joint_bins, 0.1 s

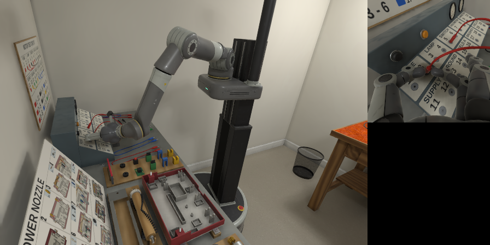R joints -41 72 -14 89 98 -59 107, 750 128 115, 77 -52 -37, -63 -72 -29, 12, tips 0 -20 158, 30 96 176, 0 15 161, -30 96 176. Torso joints 920. Base. Camera 566 1036 609, -26 -87 -43, -96 26 6

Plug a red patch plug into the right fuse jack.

133 121 130 135 114 141 129 27 128 128 128 128 133 124 128 127 128 128 134 124 128 128 128 128
